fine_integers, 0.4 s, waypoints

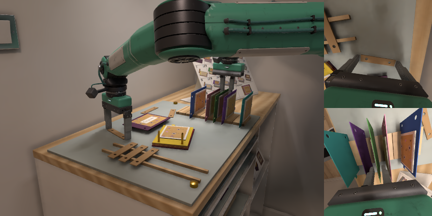R 495 1 98, 2 0 -100, 99 10 2, 22. L 689 406 21, 0 1 -100, 98 -21 0, 110. Base. Camera 94 936 335, 59 -76 -29, -79 -61 0
49483,132,9832,20984,23235,181,2173,68903,40605,2117,-24334,-19739,-90,11000,0,0,0

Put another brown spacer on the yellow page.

49489,142,9869,20990,23235,178,0,68936,40628,2025,-24333,-19735,-88,9900,4,-22,-4
